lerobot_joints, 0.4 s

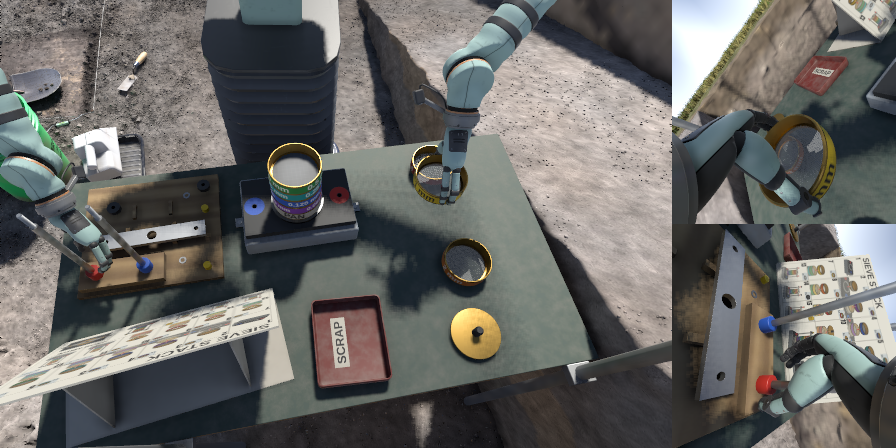R joints 78 65 -117 79 50 4 17, 557 -354 797, 28 -22 -93, 60 80 0, 55, tips 13 6 104, 17 74 105, 4 73 105. L joints 59 92 -82 122 50 -46 85, 440 349 896, 0 0 -100, -100 3 0, 81, tips 13 18 99, 17 -96 100, 3 -96 101. Torso joints 271. Base. Camera 900 89 1587, -46 6 -89, 4 100 4
{"right_j1.pos": 77.8, "right_j2.pos": 64.8, "right_j3.pos": -117.5, "right_j4.pos": 79.4, "right_j5.pos": 49.7, "right_j6.pos": 4.2, "right_j7.pos": 17.2, "right_grip.pos": 69, "right_thumb_x.pos": 12.5, "right_thumb_y.pos": 5.5, "right_thumb_z.pos": 104.5, "right_index_x.pos": 17.5, "right_index_y.pos": 73.6, "right_index_z.pos": 105.0, "right_middle_x.pos": 3.6, "right_middle_y.pos": 73.1, "right_middle_z.pos": 105.2, "left_j1.pos": 59.4, "left_j2.pos": 92.1, "left_j3.pos": -81.8, "left_j4.pos": 122.3, "left_j5.pos": 50.0, "left_j6.pos": -46.4, "left_j7.pos": 85.2, "left_grip.pos": 100, "left_thumb_x.pos": 12.6, "left_thumb_y.pos": 18.0, "left_thumb_z.pos": 99.3, "left_index_x.pos": 17.4, "left_index_y.pos": -96.3, "left_index_z.pos": 99.7, "left_middle_x.pos": 3.3, "left_middle_y.pos": -96.0, "left_middle_z.pos": 101.3, "t1.pos": 271.0, "forward.pos": 0.0, "left.pos": 0.0, "turn_left.pos": 0.0}

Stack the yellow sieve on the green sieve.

{"right_j1.pos": 78.4, "right_j2.pos": 65.5, "right_j3.pos": -117.5, "right_j4.pos": 80.3, "right_j5.pos": 49.7, "right_j6.pos": 3.8, "right_j7.pos": 17.3, "right_grip.pos": 68, "right_thumb_x.pos": 12.6, "right_thumb_y.pos": 5.2, "right_thumb_z.pos": 104.5, "right_index_x.pos": 17.5, "right_index_y.pos": 73.8, "right_index_z.pos": 105.0, "right_middle_x.pos": 3.6, "right_middle_y.pos": 72.6, "right_middle_z.pos": 105.2, "left_j1.pos": 69.3, "left_j2.pos": 81.9, "left_j3.pos": -81.1, "left_j4.pos": 128.7, "left_j5.pos": 58.7, "left_j6.pos": -67.2, "left_j7.pos": 98.6, "left_grip.pos": 100, "left_thumb_x.pos": 12.9, "left_thumb_y.pos": 3.8, "left_thumb_z.pos": 104.0, "left_index_x.pos": 16.8, "left_index_y.pos": -86.0, "left_index_z.pos": 103.4, "left_middle_x.pos": 3.4, "left_middle_y.pos": -92.2, "left_middle_z.pos": 102.2, "t1.pos": 268.1, "forward.pos": 0.0, "left.pos": 0.1, "turn_left.pos": 0.0}
